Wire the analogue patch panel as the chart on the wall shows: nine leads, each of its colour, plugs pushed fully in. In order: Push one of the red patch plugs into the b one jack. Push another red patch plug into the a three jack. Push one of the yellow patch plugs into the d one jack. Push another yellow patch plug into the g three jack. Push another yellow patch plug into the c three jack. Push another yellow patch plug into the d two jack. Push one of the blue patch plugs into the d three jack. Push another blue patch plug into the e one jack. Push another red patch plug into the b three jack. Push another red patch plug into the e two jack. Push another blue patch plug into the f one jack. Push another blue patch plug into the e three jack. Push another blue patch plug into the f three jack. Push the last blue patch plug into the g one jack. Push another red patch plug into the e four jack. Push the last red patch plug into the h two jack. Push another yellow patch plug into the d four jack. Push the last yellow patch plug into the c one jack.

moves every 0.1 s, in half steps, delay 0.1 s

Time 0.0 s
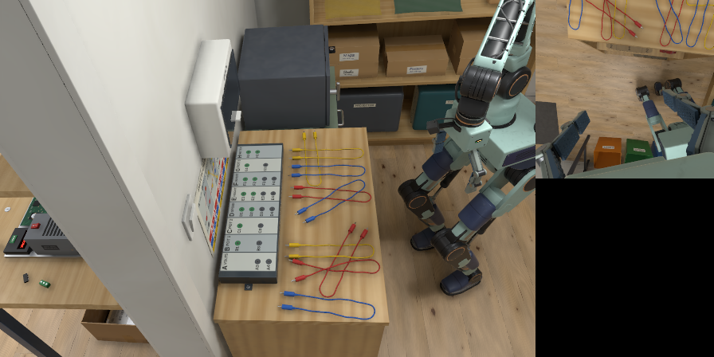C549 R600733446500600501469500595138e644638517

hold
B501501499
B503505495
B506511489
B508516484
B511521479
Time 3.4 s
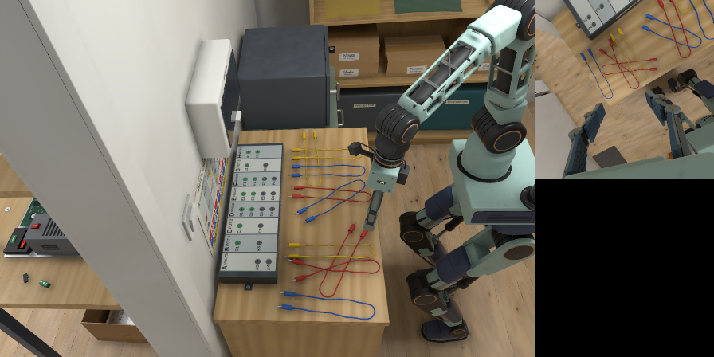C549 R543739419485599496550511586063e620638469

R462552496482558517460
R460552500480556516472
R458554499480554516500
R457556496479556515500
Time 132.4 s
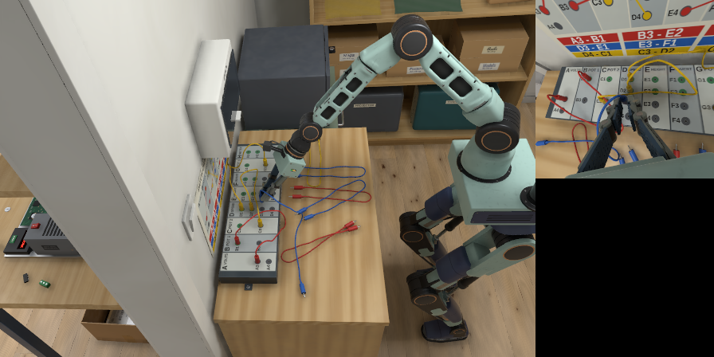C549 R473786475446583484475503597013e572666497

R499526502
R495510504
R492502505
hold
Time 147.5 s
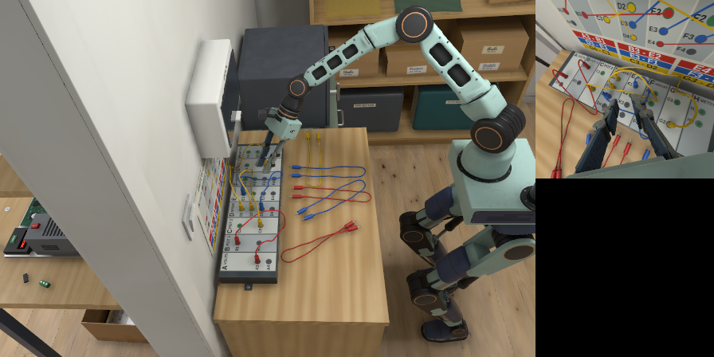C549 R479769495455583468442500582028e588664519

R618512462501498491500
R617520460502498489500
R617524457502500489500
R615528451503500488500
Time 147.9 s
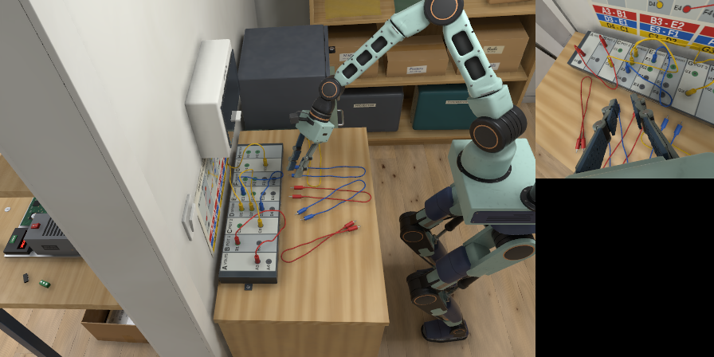C549 R507772486460586469442503582028e601653515

R612530449503502488500
R609532442503504488500
R604536436506506487500
R584536438508508488500
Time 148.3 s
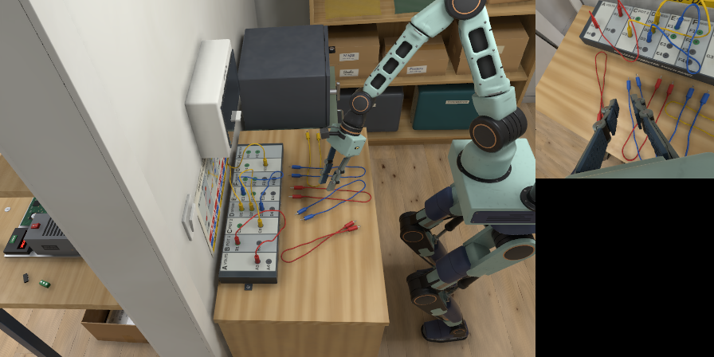C549 R528778475465590472445504583028e607646505

R558536440508510488500
R539534444507510490500e472494434
R526532445505512492500e468500432
R503528454504514493500e464504427
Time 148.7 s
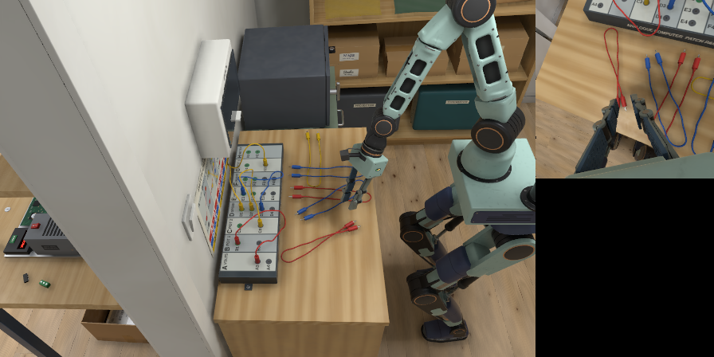C549 R541786461470594481453503588028e601644490

R484526459506514494500e459510423
R475526462506514494500
R467528466505516496500
R451528480506516499500
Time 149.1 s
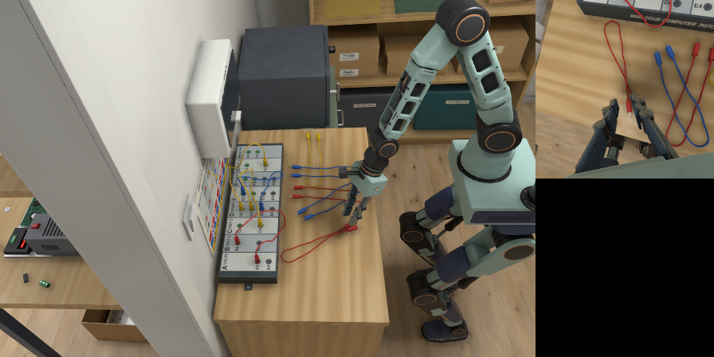C549 R537791454472595487462502592028e592647475

R442528491504512501500
R447526497
R464520500
R484510502
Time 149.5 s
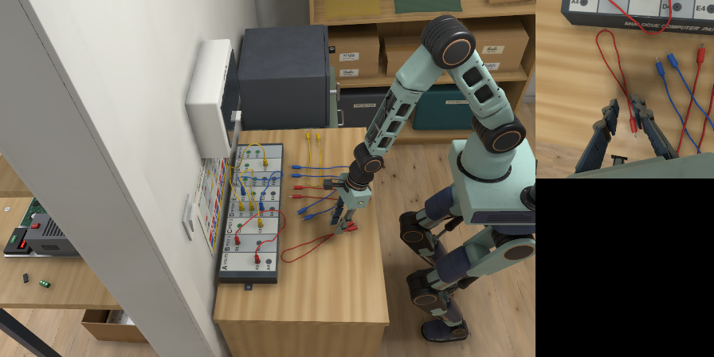C549 R525798452472596491469499595028e584653469

R497502501
hold
hold
R497516498
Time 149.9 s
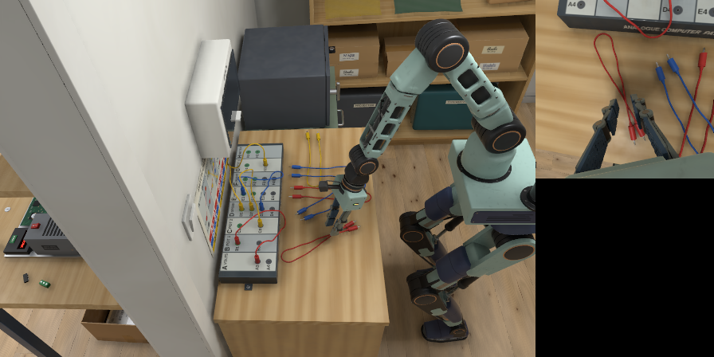C549 R524798452471595491468499595028e583653469

R493532496
R491536496497500501500
R492528497
R497518501
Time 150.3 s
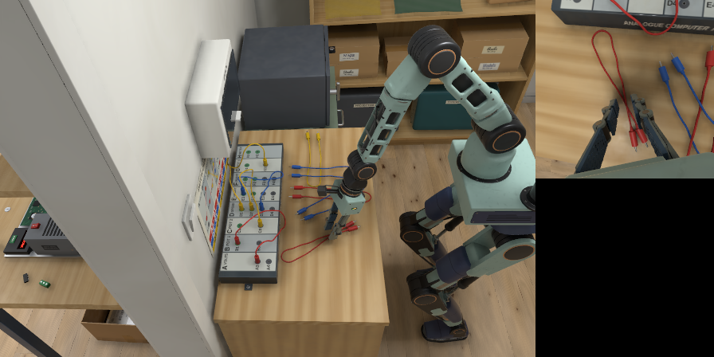C549 R523805452471595490468500595028e577658469

R500510500
R500502500
hold
R500500500500502500472
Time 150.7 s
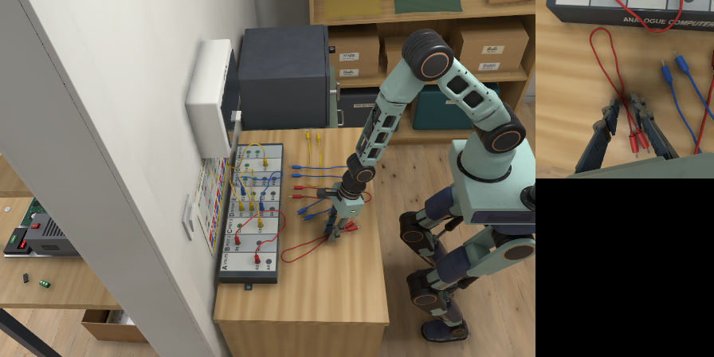C549 R522806452471595490468500595028e577659469

hold
hold
hold
hold
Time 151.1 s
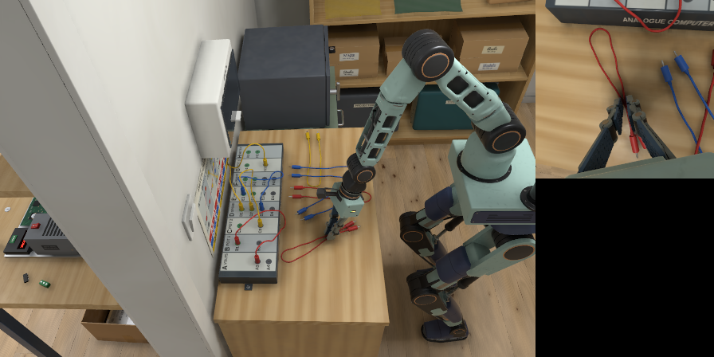C549 R522806452471595490469500595004e577659468

hold
hold
hold
R499484483503498499500
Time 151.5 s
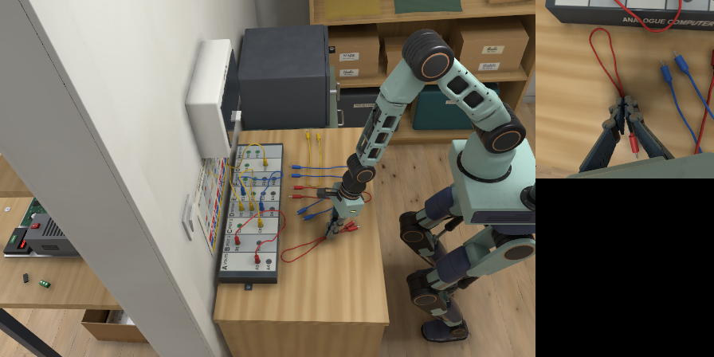C549 R522806452471595490469500595003e577659468

R497472465503502499500
R491478451501522498500
R489496447501540498500
R488504452500546500500
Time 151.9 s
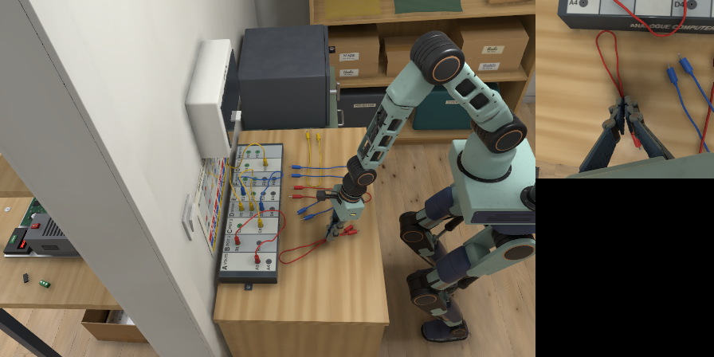C549 R521802444471596494479500598003e581658454

R492506461501544503500
R493514471502534501500
R495522478500524500525
R497516486
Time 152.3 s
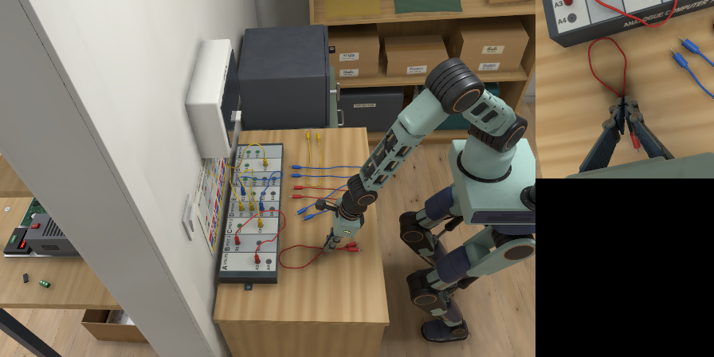C549 R519804436471596503508499600003e585663437

hold
R500500500502500501500
hold
R500502500500500500500
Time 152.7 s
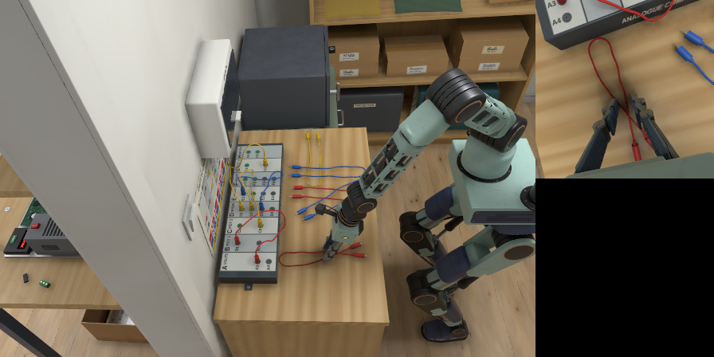C549 R519806435470595504511499599028e585663435

R500498500
R500486500
R500472500
R502470501
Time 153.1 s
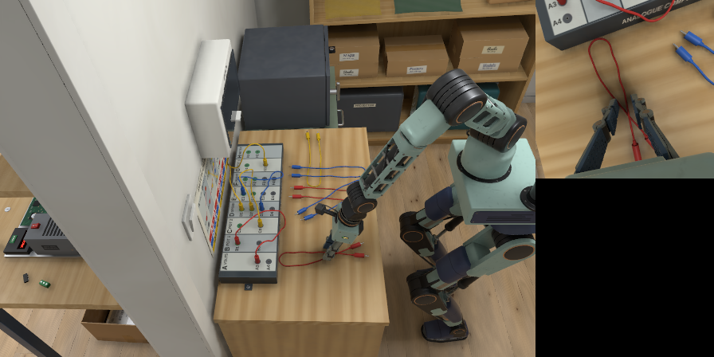C549 R519803435470595504511499599028e587662436

R500474500
R500486500
hold
hold
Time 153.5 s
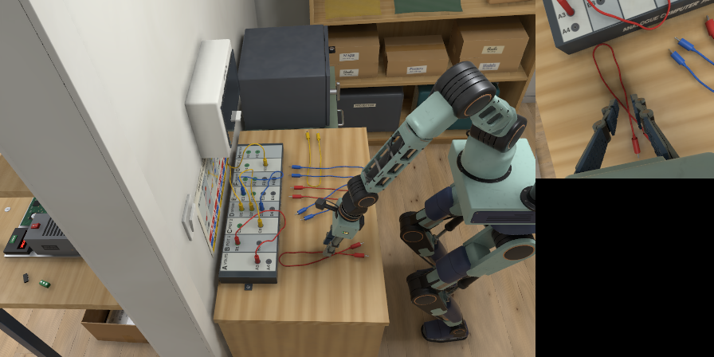C549 R519799435470595504511499599028e589660437

R502482501502498497500
R506466502504496491500
R512470503508492477500
R520486506512488463500
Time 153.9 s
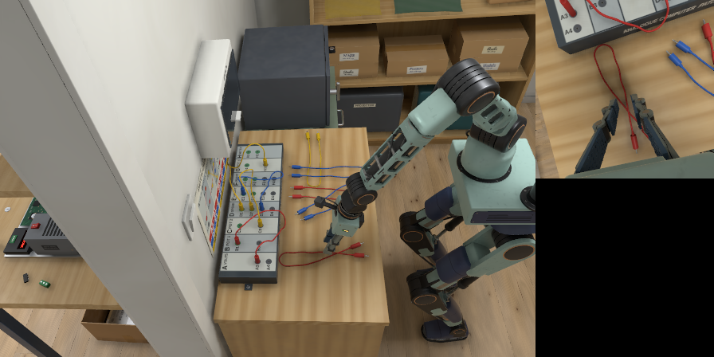C549 R521794436478597506508496600028e591658438

R525496509515484452500
R528498511515482448500
R533498512513480444500
R534500510508482443500
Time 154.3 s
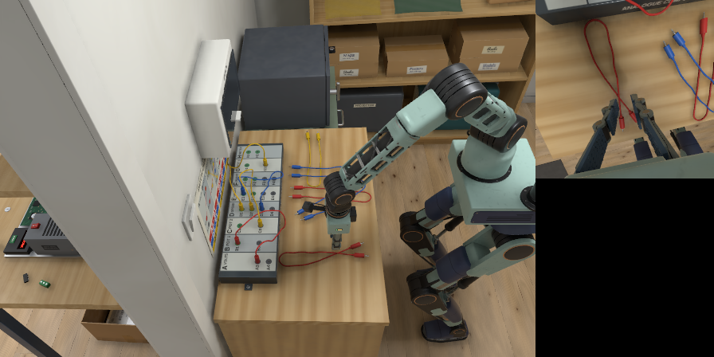C549 R526793437509599514494486599028e581665438

R533502512506484444500
R530502512506484444500
R527504510503484447500
R523506508501486451500
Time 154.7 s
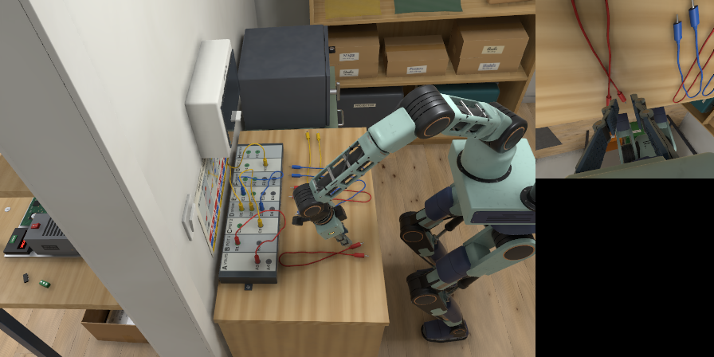C549 R533793440549584523474489596028e567681439

R517512506500490457500
R512522503498494463500
R506530502498496477500
R503534499499498490500
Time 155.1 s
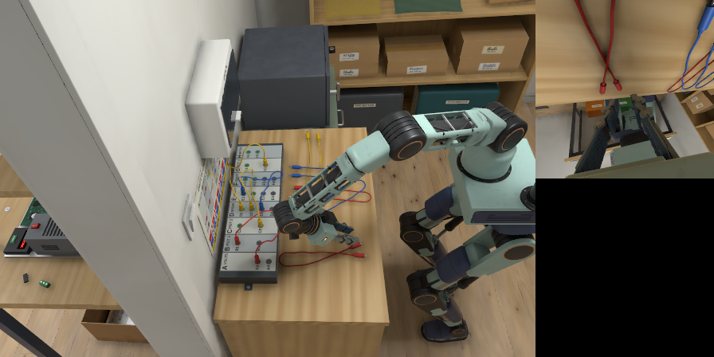C549 R536797441568569525467498594028e558698440

R501522498
R500510500
hold
R500500500500500500500
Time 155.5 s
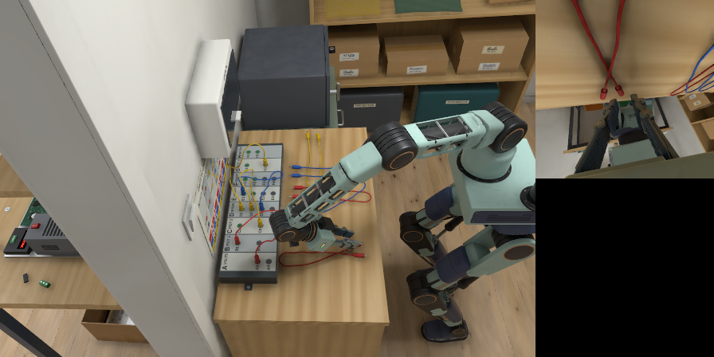C549 R536800441569568526466499594028e557701440

hold
R500500500
R500502500
R500514500500498500500
R503528499500496500500
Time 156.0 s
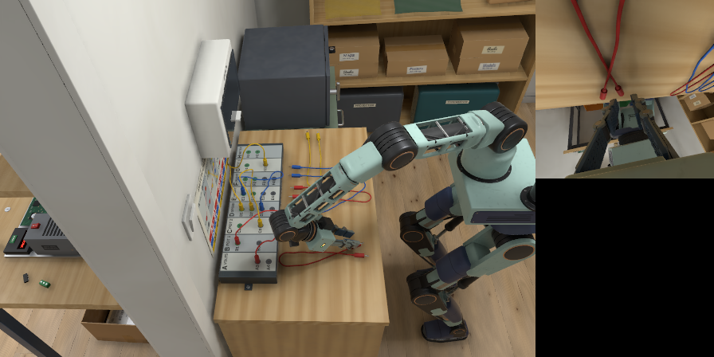C549 R536800441569568526466499594028e557702439

R503530499
R501522498
R500514500
R500508500
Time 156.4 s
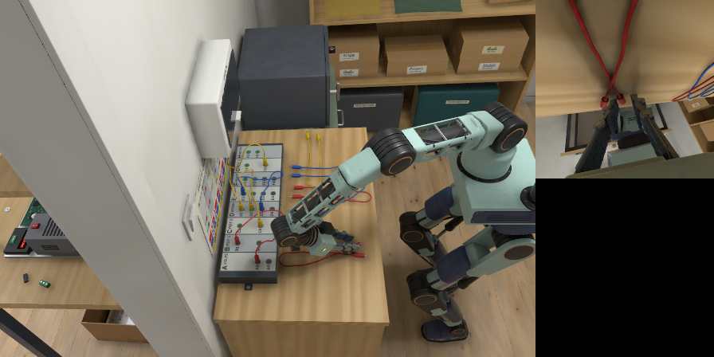C549 R536806441569568527465499594028e556705439

hold
hold
R500500500500500500472
hold
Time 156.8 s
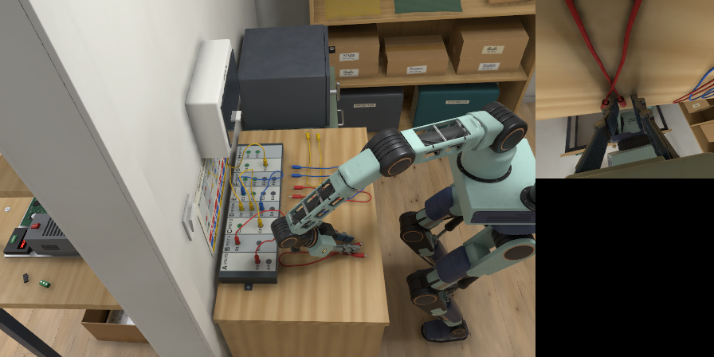C549 R536806441568568527465499594028e556705439

hold
hold
hold
hold
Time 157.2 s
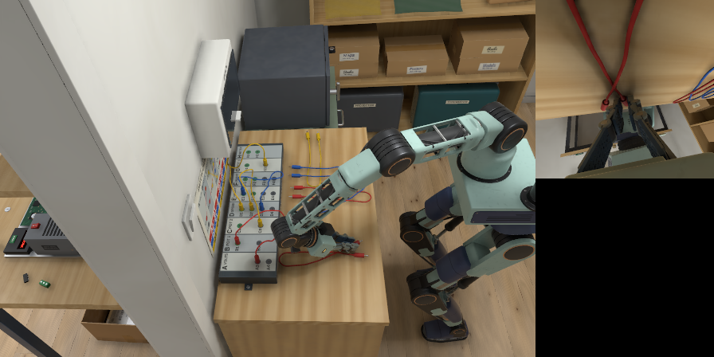C549 R536806441569568527465499594013e556705439

hold
hold
R500476500
R497446501501500503500
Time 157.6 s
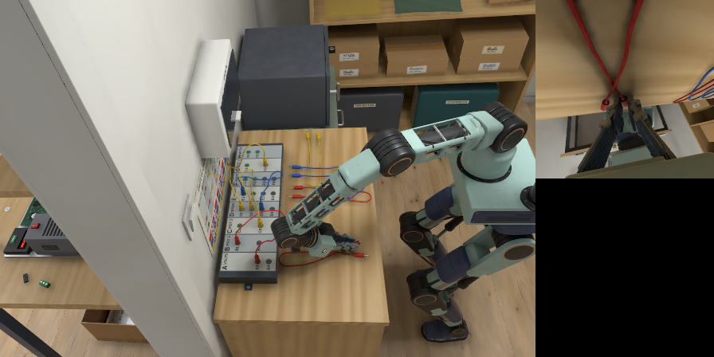C549 R536805441569568527465499594013e556704439

R488420500505502515500
R477404499511504527500
R464396500515506536500
R455396499514508540500
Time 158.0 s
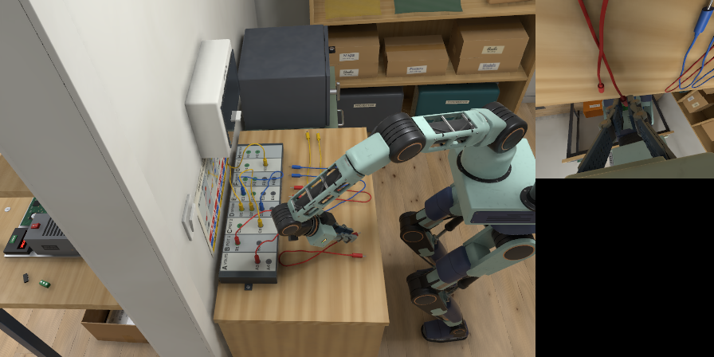C549 R531785441556577530469486594013e565685438

R445398500513508542500
R438400500513508542500
R432406498511510545500
R427414498509512549500
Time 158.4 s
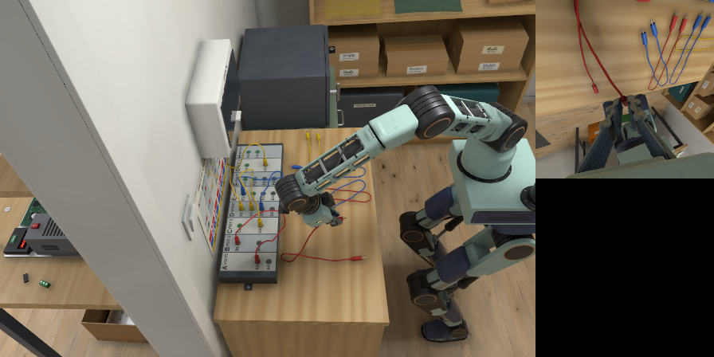C549 R520766441535588534480471594013e576670438

R419428500505514554500
R409444500503516557500
R405468500501516560500
R405494500497516563500e534484481
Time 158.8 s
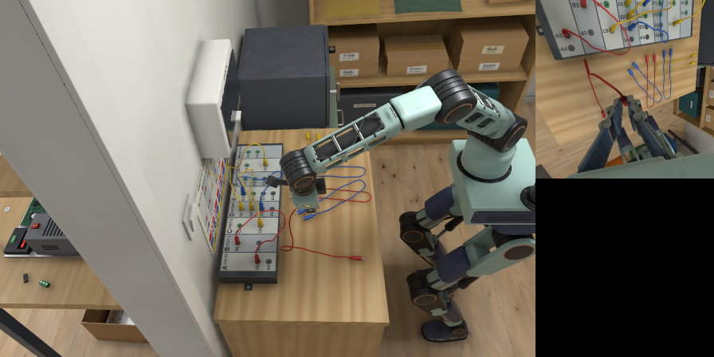C549 R502752441502593536505464593013e584663438

R406524498493516562500
R410548499491514561500
R416570500489512557500
R426584500486512555500
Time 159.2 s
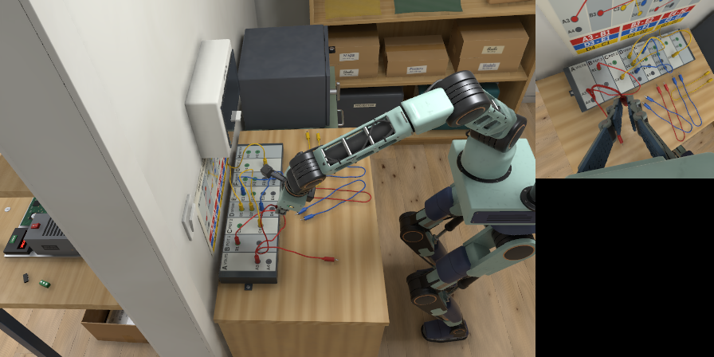C549 R482758441465587534530476593013e587665431

R441588499484510550500
R458588499485506541500
R476584501491502525500
R489572502495502511500
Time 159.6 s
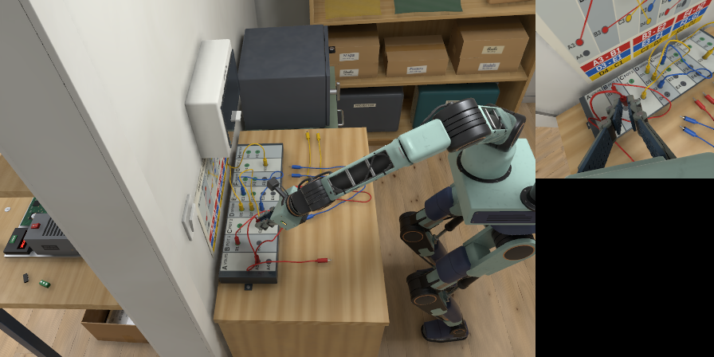C549 R470776441440575529540497592013e585677420

R496560502
R500544500499500502500
R502524501
hold
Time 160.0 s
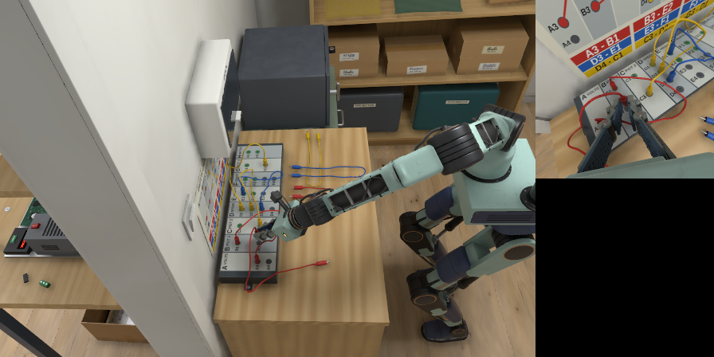C549 R469787441438573528541500591013e583683416

hold
hold
R499504497497504501500
R501508496495506504500
